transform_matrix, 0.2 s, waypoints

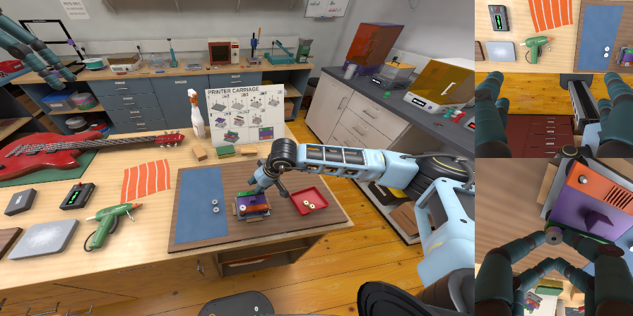R 462 -157 951, 27 12 -96, -39 92 0, 15, tips 18 -15 130, 19 16 131, -19 6 127, -19 -6 127. L 476 304 1351, 0 0 -100, 0 -100 0, 112, tips 19 66 131, 19 -66 131, -19 -66 131, -19 66 131. Base. Head -10 45. Camera 134 -14 1448, 69 -12 -71, -17 -98 0
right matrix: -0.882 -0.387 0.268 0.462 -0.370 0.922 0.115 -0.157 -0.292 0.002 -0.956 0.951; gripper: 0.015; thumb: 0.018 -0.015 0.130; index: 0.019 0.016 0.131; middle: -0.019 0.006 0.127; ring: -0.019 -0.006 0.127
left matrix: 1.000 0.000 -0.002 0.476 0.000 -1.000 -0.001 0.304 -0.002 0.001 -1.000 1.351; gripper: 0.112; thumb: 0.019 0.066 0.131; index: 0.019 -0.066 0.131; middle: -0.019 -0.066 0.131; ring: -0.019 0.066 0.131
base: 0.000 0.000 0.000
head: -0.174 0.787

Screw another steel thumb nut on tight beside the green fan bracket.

right matrix: -0.872 -0.411 0.264 0.462 -0.393 0.911 0.122 -0.156 -0.291 0.003 -0.957 0.951; gripper: 0.001; thumb: 0.017 -0.015 0.130; index: 0.019 0.017 0.131; middle: -0.019 0.005 0.127; ring: -0.019 -0.007 0.127
left matrix: 1.000 0.000 -0.001 0.476 0.000 -1.000 -0.001 0.303 -0.001 0.001 -1.000 1.351
